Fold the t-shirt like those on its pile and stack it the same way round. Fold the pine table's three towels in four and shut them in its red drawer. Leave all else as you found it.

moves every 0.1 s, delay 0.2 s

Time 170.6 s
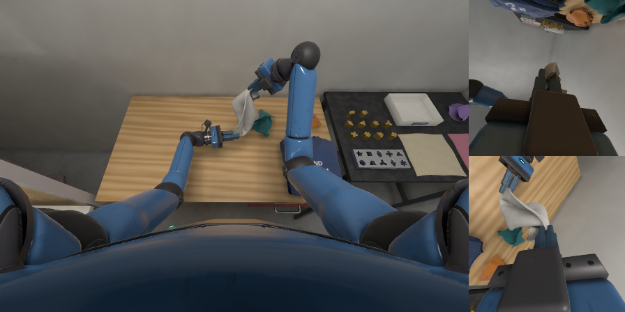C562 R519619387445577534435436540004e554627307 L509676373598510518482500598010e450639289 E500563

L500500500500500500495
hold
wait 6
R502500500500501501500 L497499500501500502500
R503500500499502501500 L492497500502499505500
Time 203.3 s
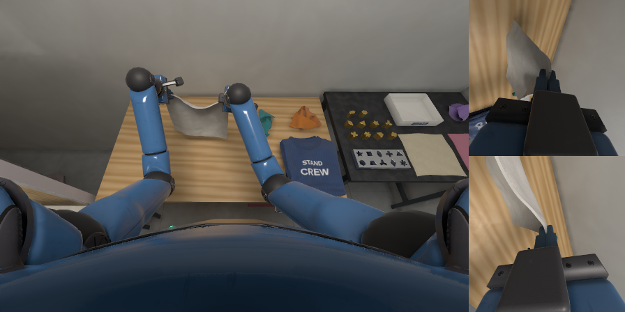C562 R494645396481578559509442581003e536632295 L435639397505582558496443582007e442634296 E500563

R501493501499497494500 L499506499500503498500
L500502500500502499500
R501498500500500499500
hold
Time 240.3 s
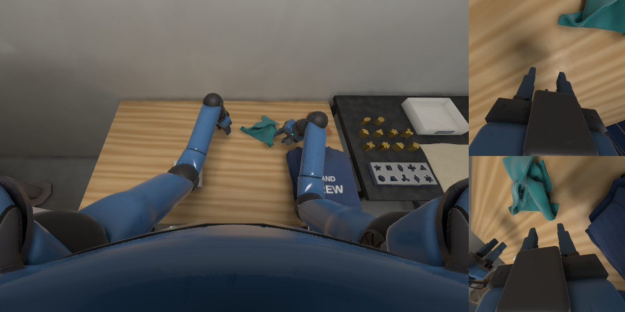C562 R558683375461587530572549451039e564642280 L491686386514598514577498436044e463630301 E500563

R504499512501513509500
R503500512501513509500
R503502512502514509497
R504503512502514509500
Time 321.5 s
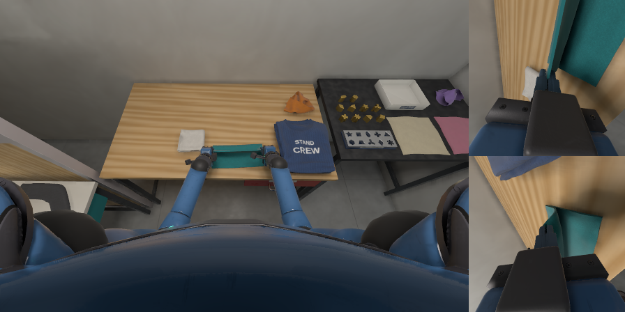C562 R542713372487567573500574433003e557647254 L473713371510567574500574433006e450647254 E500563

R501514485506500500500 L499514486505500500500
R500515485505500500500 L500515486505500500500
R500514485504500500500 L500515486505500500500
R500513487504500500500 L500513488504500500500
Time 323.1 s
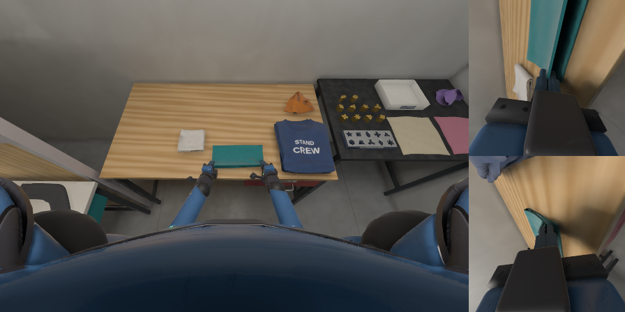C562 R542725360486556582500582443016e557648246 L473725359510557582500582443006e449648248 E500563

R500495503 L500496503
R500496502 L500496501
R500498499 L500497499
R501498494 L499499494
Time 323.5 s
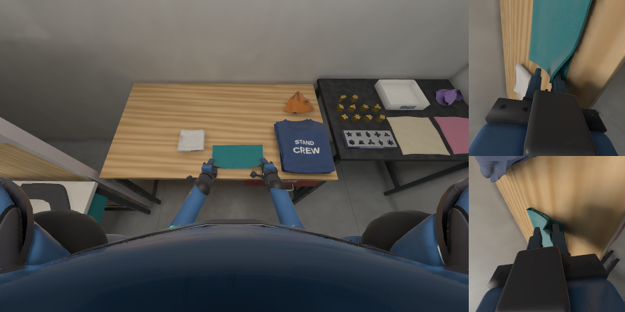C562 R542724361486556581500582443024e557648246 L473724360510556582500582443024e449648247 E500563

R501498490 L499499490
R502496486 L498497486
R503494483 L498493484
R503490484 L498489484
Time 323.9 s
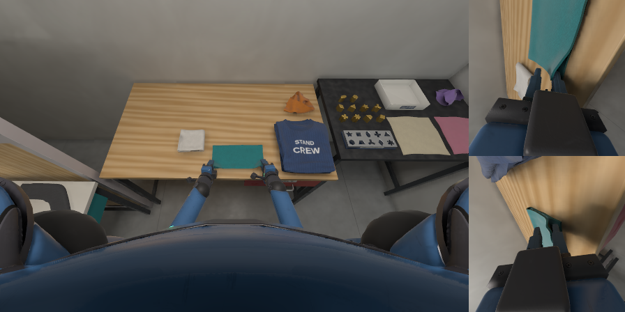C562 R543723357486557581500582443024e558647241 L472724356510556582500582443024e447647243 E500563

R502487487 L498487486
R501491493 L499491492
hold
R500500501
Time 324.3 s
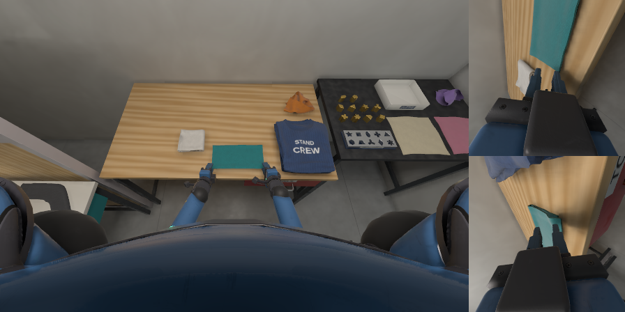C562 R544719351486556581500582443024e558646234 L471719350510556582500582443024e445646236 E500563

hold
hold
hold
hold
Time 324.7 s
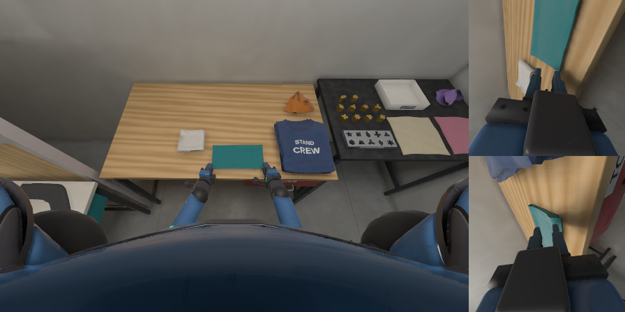C562 R544719351486557581500582443024e558646234 L471719350510556582500582443024e445646236 E500563

R500499499
hold
hold
R500500500
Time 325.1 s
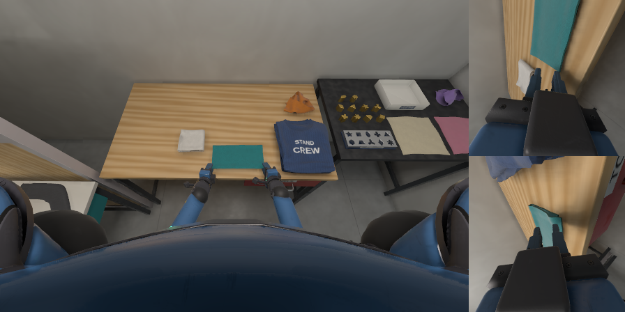C562 R544718351486556581500582443024e558646234 L471719350510556582500582443024e445646236 E500563

hold
R500499499 L500499500499499500500
R500498498500499499500 L500497499499497499500
R500495496499498498503 L501494499498495497500
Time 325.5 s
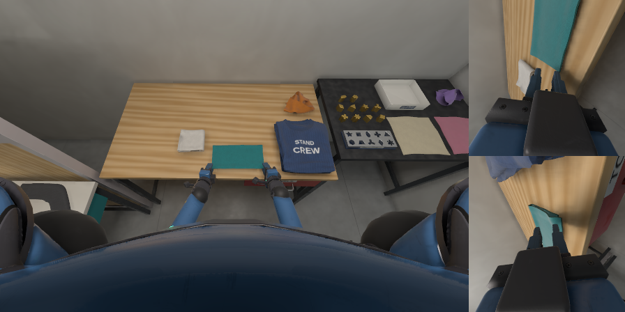C562 R544718351486556581500582443024e558646234 L471719350509557582501582443024e445646236 E500563

R501493495498498497500 L502491499496492496500
R502491493498497495500 L503489499495489495503
R502489493498496494500 L504488499494488494500
R503488493498496494500 L506487499494487494504
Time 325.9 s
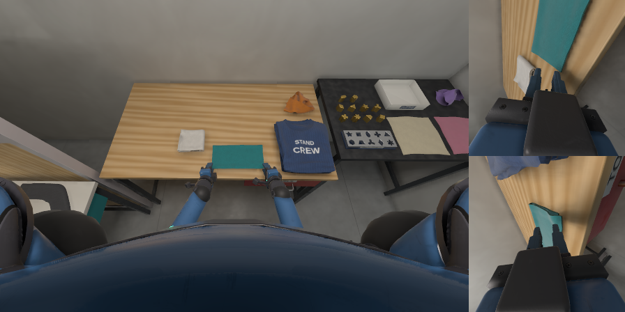C562 R544715349486559580507581441027e559646230 L472715350503561579513579439024e444646236 E500563

R504487493497496494500 L507486499494487494500
R505486495497496495503 L507486499494487494500
R505486496498496495500 L508487499493487493500
R506486497498496494500 L509487499493487493503
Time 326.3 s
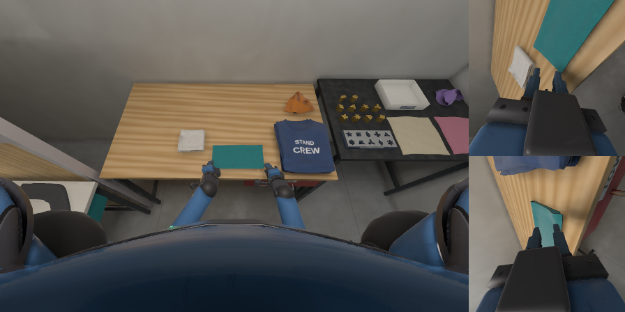C562 R546709346487564576519577439030e558645226 L475709349493569572535569437028e443647239 E500563

R508485499497496494500 L510487500494487494500
R511484499497496494500 L512487503494487494500
R514484499498496494500 L514485506494487494500
R517483499498496494500 L515484508494487494504
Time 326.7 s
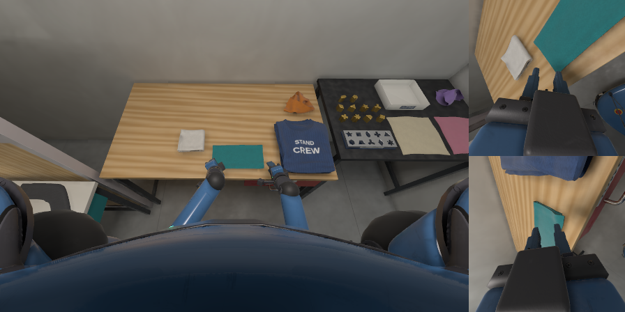C562 R550703345488567573529573438030e557644225 L480704349487576564552560439031e446647245 E500563

R520482499497496494500 L517485510493487493500
R522482499497496494500 L518485512493487493500
R524482500497496494500 L520486513494487494500
R525482500497496494500 L521487514494487494503
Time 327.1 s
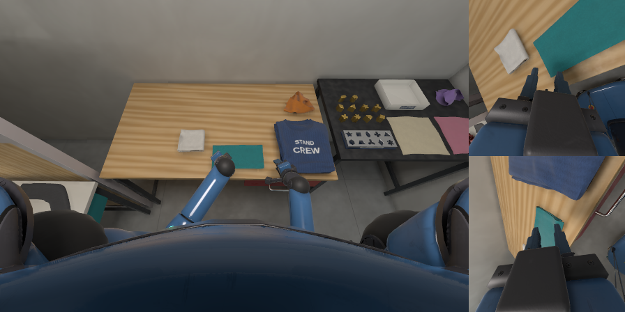C562 R558695344490571570539567437030e554644225 L487697354483583553569548446035e453647256 E500563

R526482499498496494500 L522488514493487494500
R526482499498496494500 L523490513493487493500
R525482500497496494500 L524492511494487493500
R524483500497496494500 L525494510494487494500
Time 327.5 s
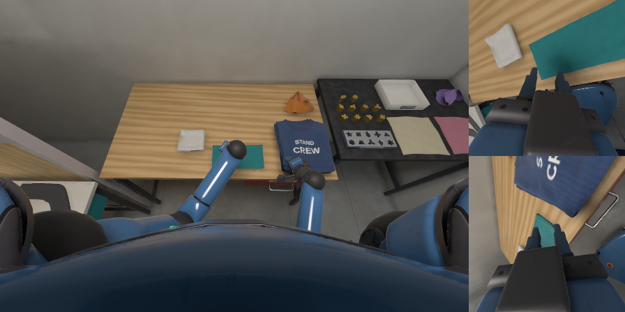C562 R570687344492575566549561438030e551645229 L497691360482590541583536458038e463644270 E500563

R524484500497496494500 L527495510494487494500
R524484500497496494500 L529495510494487493500
R525484500498496494500 L531496509493487493500
R526484500498496494500 L533496509493487493500
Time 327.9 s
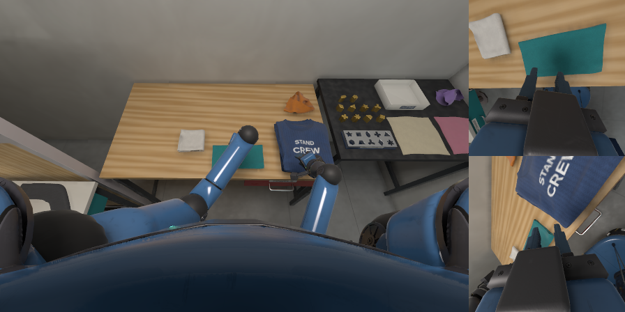C562 R580679344495578562559553439030e551646235 L509689364484594529593524473038e472638282 E500563

R527485500497496494500 L535497509494487493500
R526486501497497495500 L535498508494488494500
R523487501498497495500 L532498508495490495500
R518489500498497496500 L526498507496491495500
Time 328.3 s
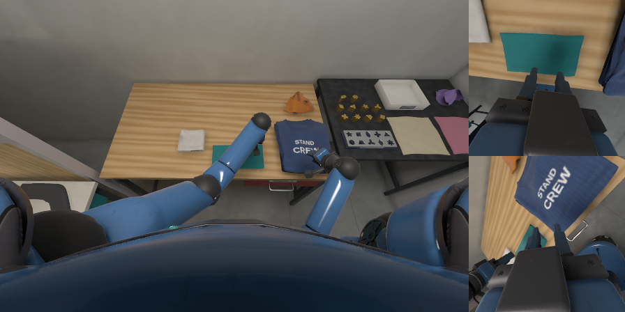C562 R592673344498581559566546441030e553647243 L524688368488598516599513491038e483628295 E500563

R513492499498498497500 L519499504497494496500
R508495500 L511499502499497497500
L504499501500499499500
hold
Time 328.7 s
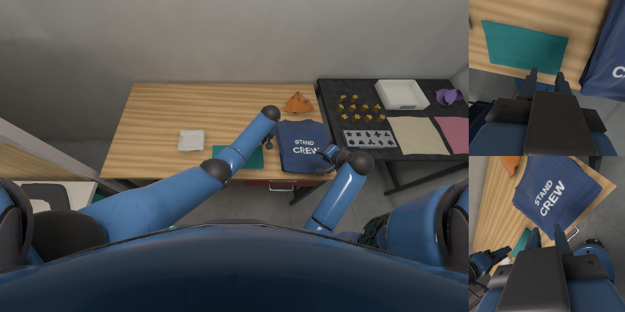C562 R598669344499582557570541442030e556648248 L533688370492599511600508500038e489620301 E500563

hold
hold
R500502500 L500501500
R500508500e500508499 L500507500e499508500
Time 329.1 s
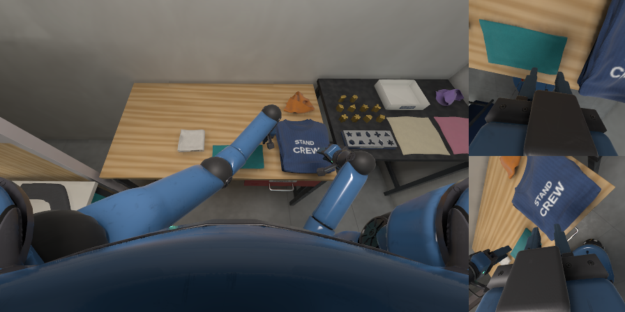C562 R599669344500582557570541442030e556648248 L533688370492599510600508500038e489619302 E500563

R500515500e500517500 L500515500e499517500
R500521500e500521499 L500522499e500521500
R500525500e499520498 L500526500e500519501
R500523500e499520498 L500523500e500519501
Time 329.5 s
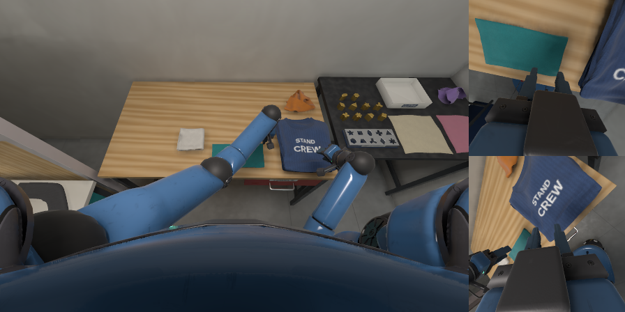C562 R599670344500582557570541442030e556646248 L533689370492599510600508500038e489618302 E500563

R500520500e500520499 L500519500e500520500
R500519499e500520500 L500519500e500520500
R500520499e500520499 L500520500e500520500
R500519500e500520500 L500519500e500520500
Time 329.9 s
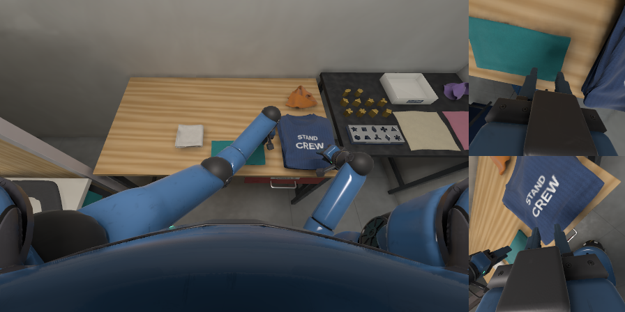C562 R599671344500582557570541442030e556648248 L533690370492599510600508500038e489619302 E500563

R500516500e500520501 L500516500e499521499
R500510500e501518502 L500510500e499519499
hold
hold
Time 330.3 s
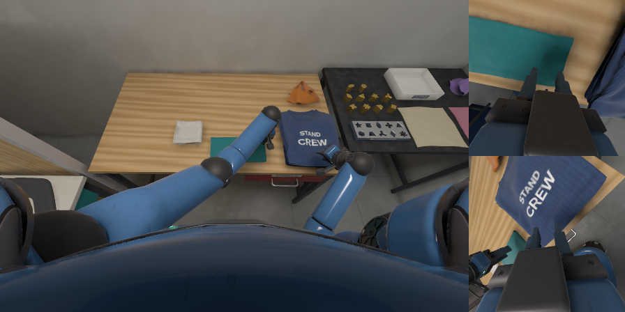C562 R599669344500582557570541442030e556648248 L533688370492599511600508500038e489620301 E500563

hold
hold
hold
hold
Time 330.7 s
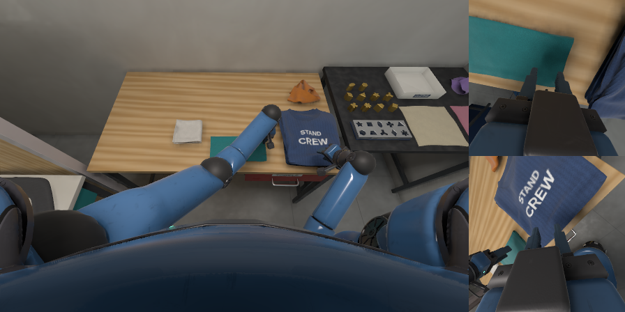C562 R599669344500582557570541442030e556648248 L533688370492599511600508500038e489620302 E500563

L498500498 B501499500
L496500496 B502497500
L495501495 B504495500
L494501495 B506493500
L493500494 B507492500
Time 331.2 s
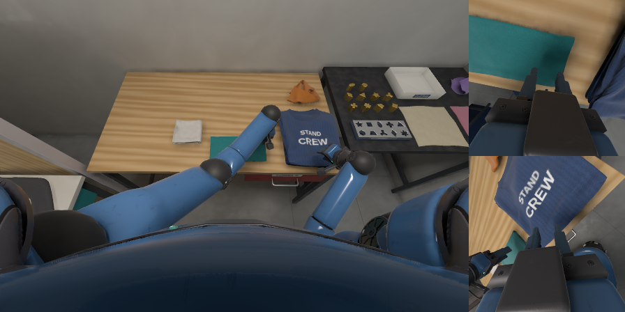C562 R599669344500582557570541442030e557648249 L532688369493599511600508500038e489622300 E500563

L492501493 B508491500
L490500491 B509490500
L489500490 B510489500
L489500490 B510489500
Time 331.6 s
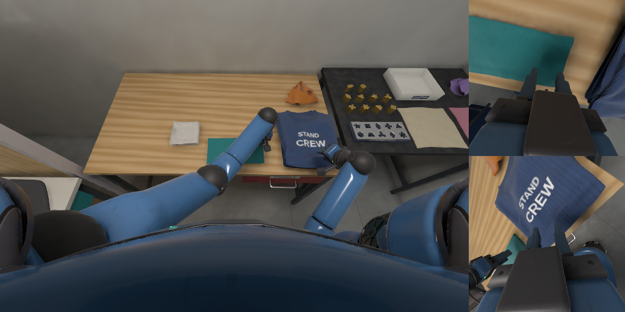C562 R599669344499582557570541442030e557648249 L529688366492599511600508500038e485627296 E500563

L489500490 B510489500
L489500491 B509489500
L489500491 B509489500
L490500491 B509490500
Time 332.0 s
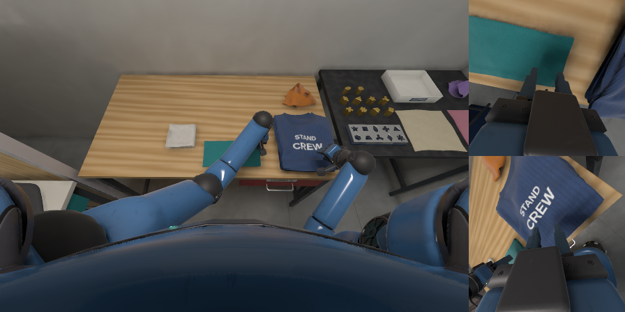C562 R599669344499582557570541442030e557648249 L524688362492599511600508500038e480632291 E500563

L491500492 B508491500
L492500493 B507493500
L493500494 B506494500
L495500495 B504495499
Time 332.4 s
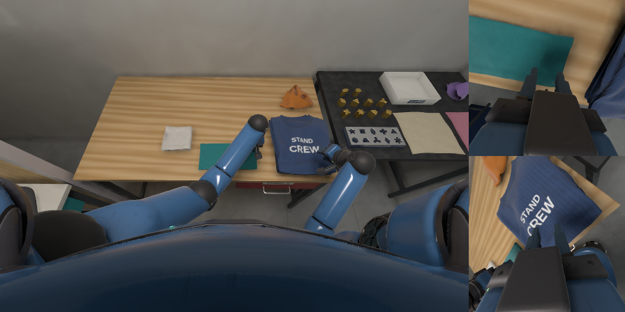C562 R599669344499582557570541442030e556648248 L519688358492599511600508500038e477635287 E500563

L497499497 B502497500
hold
L499500499
hold
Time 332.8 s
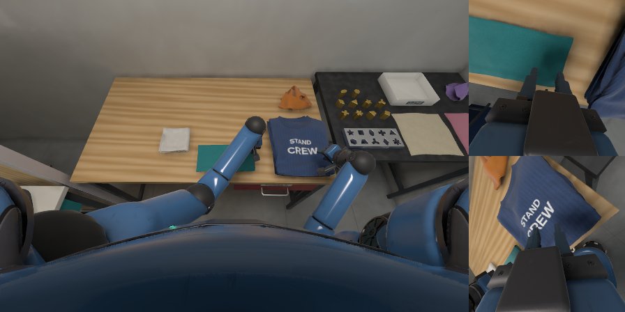C562 R598669344499582557570541442030e556648248 L518688356492599510600508500038e475636286 E500563

hold
hold
hold
L503502500
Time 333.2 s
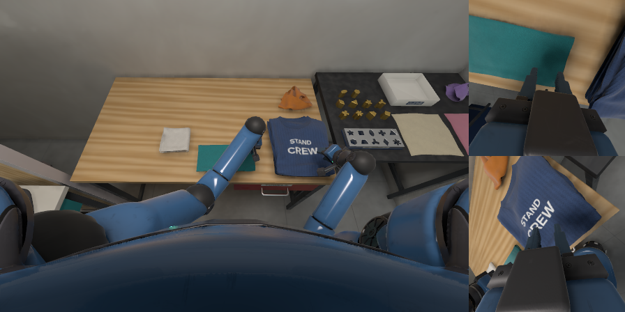C562 R599669344500582557570541442030e556648248 L518688357492599510600508500038e476636286 E500563

L505504501499500501500
L508506502497500501500
L510509502497500501500
L511512502497499501500
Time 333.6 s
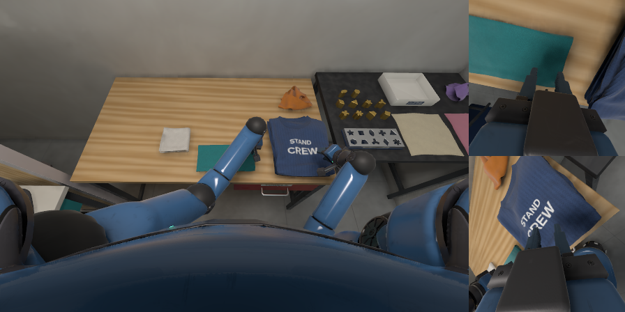C562 R599669344500582557570541442030e556648248 L519689357491599509600509500038e478634288 E500563

L511513502496499501500
L509514501496500502500
L507515500497500502500
L505516500498500501500
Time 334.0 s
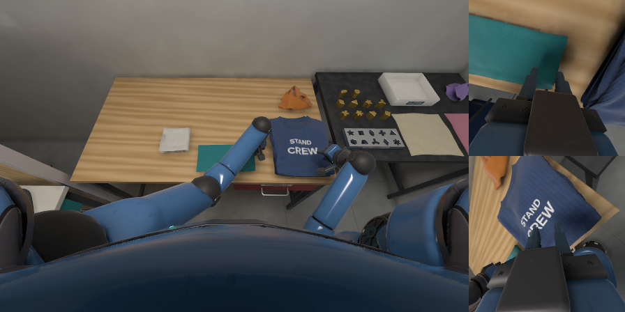C562 R599669344500582557570541442030e556648248 L524696358489599502599511500038e483629293 E500563

L502517500
L501516500
L501514500
L501510500
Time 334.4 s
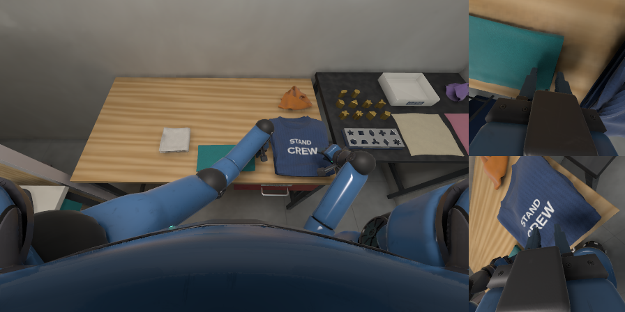C562 R599669344500582557570541442030e556648248 L526703358487599500599513500038e485626296 E500563

L500507500
hold
hold
hold
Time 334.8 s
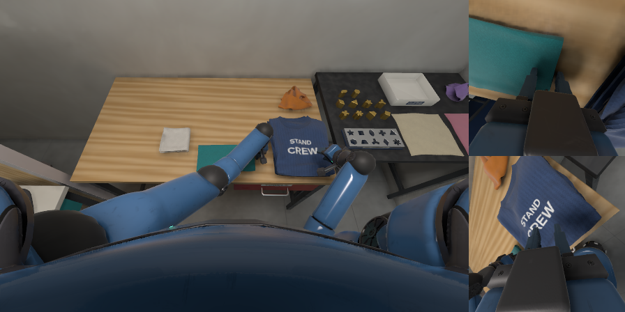C562 R599669344500582557570541442030e556648248 L526707358488599501599512500038e486624297 E500563

L500501500499500500500
L500502500
L499503500
hold
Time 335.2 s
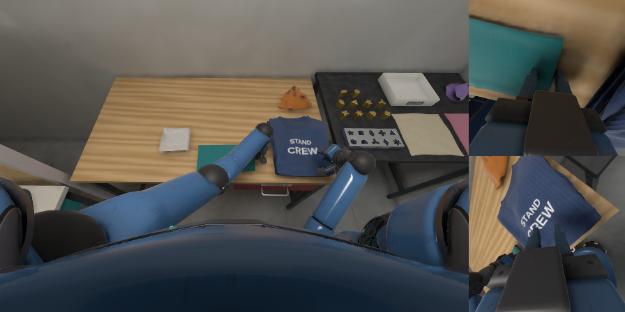C562 R599669344500582557570541442030e556648248 L526707358487599500599513500038e487624298 E500563

L499503500500500500491
hold
hold
hold
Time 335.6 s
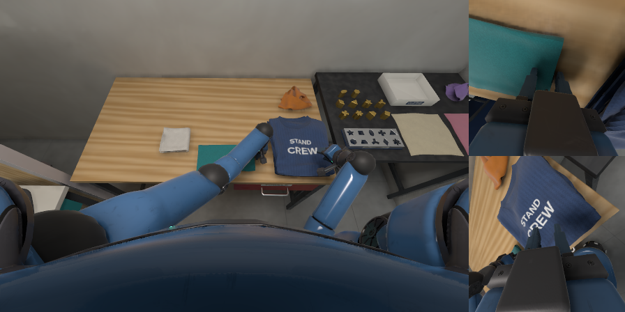C562 R599669344500582557570541442030e556648248 L526707358487599500599513500038e487624299 E500563

hold
hold
L501503500500500499490
hold
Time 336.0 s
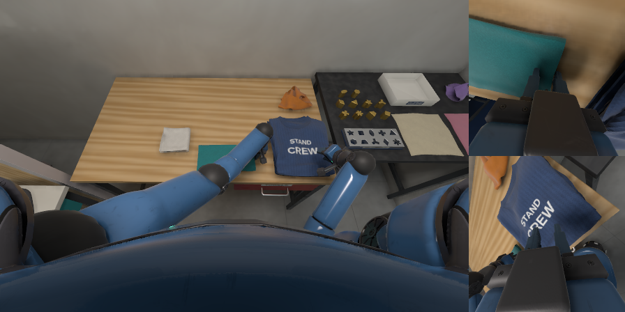C562 R599669344500582557570541442030e556648248 L526707358487599500599513500024e487624299 E500563

hold
L500503499
L500503499500500499490
hold
L501504499500500500495
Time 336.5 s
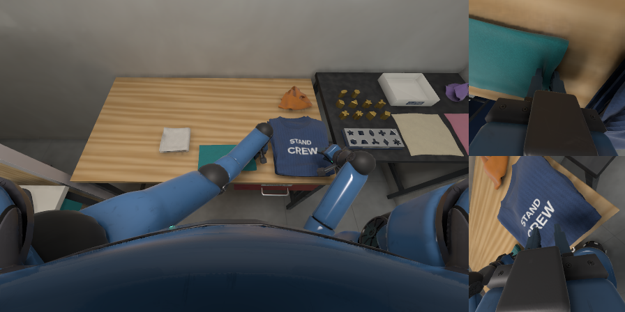C562 R599669344500582557570541442030e556648248 L526707358487599500599513500015e487624298 E500563

hold
L501503500500500499493
hold
L500504499500500499494
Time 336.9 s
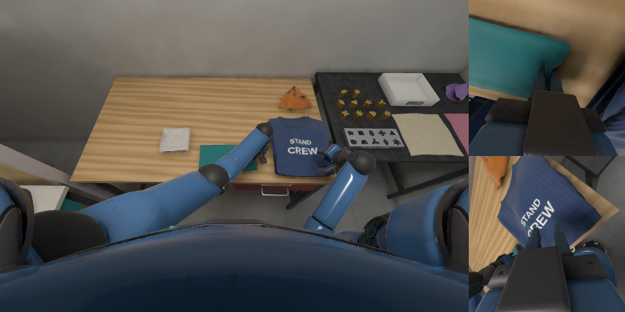C562 R599669344500582557570541442030e556648248 L526707358487599500599513500013e487624298 E500563

L500504499500500500494
L500503499499500500494
hold
L500503499500500499500
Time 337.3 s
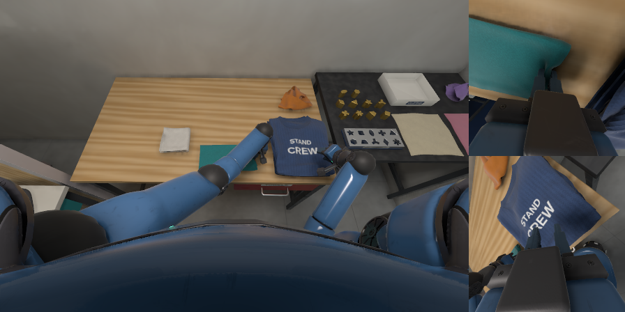C562 R599669344500582557570541442030e556648248 L526707358487599500599513500013e487624298 E500563

hold
hold
hold
hold
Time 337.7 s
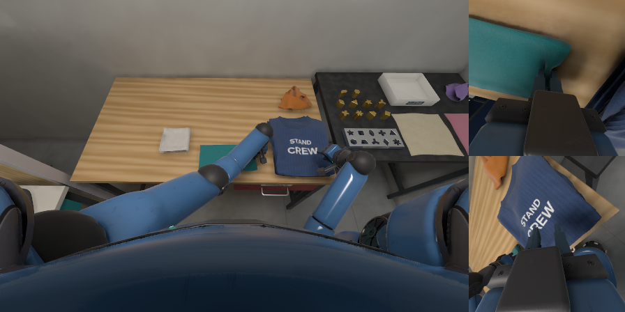C562 R599669344500582557570541442030e556648248 L526707358488599500599512500012e487624298 E500563

L500500499500500498500
L499496499501500497500
L498490499502500495500
L496485499503500494500
L493482500504500493500
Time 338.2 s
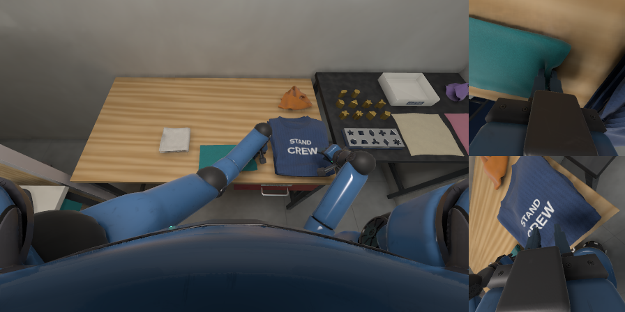C562 R599669344499582557570541442030e556648248 L525704358492600502600508501012e483628294 E500563

L491480500504500492500
L488480500504501492500
L486482500504501492500
L485484500503500492500
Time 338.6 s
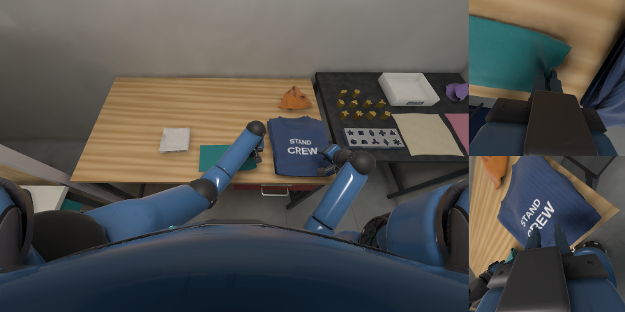C562 R599669344499582557570541442030e556648248 L522697358502600507600498500012e474636287 E500563

L484485500502500493500
L482486500503500493500
L481488500503500493500
L480490499502500493500
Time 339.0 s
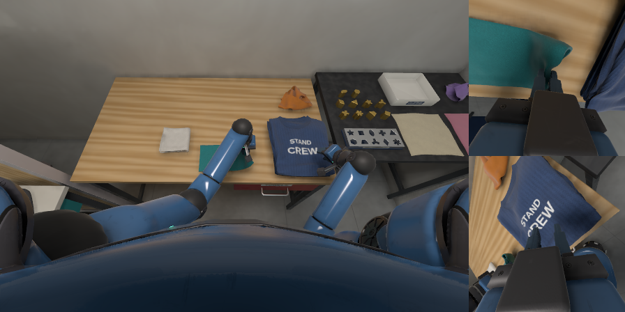C562 R599669344499582557570541442030e556648248 L515690358514598512599486499012e467640281 E500563

L480491500502500493500
L480493500502501494500
L479496500501501494500
L478497500500500493500
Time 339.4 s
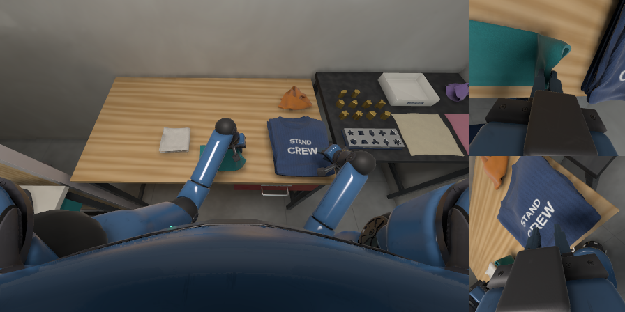C562 R599669344499582557570541442030e556648248 L507685358525596516597475499012e460643276 E500563

L478497500500500493500
L478498500500500494500
L478498500501500494500
L478499499500501494500
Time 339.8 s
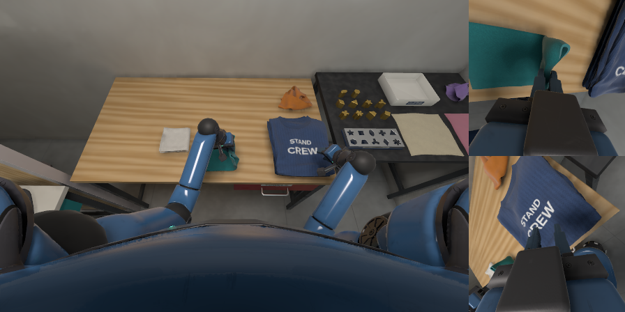C562 R599669344499582557570541442030e556648248 L497684358534592516594465498012e455644272 E500563

L478500500499501493500
L478503500499501493500
L479506500499501493500
L479507500498501493500
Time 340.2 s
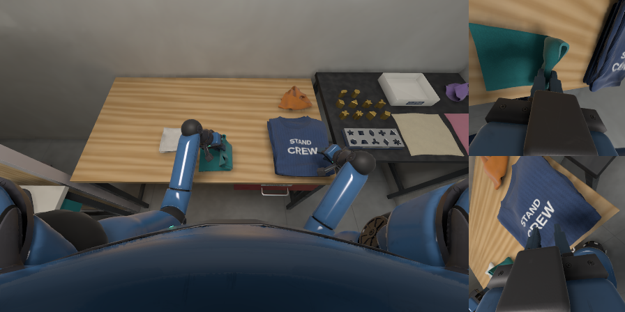C562 R599669344499582557570541442030e556648248 L486684358545588515589455497012e451645270 E500563

L479507500498501494500
L480509500498501493500
L482510499497501492500
L483512499497501493500
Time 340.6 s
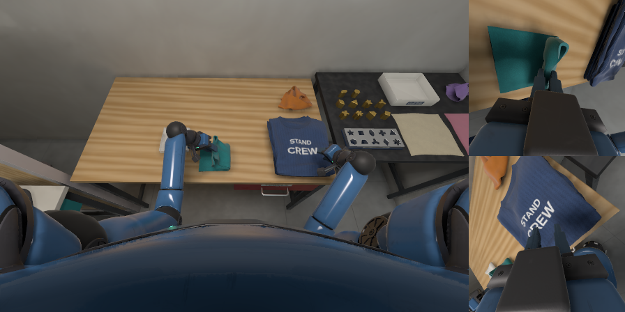C562 R599669344499582557570541442030e556648248 L478687358554584512584446497012e448645271 E500563

L484514500497501493500
L486516500496502492500
L489517500496502491500
L492516500496501492500
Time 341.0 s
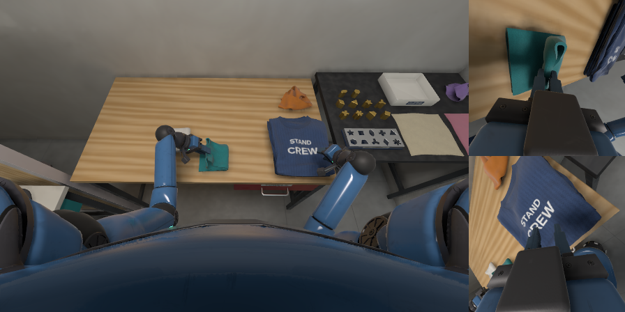C562 R599669344499582557570541442030e556648248 L470693357564577507577436498012e445644276 E500563

L495515500497501493500
L497512499498501495500
L498508500498501497500
L499504500
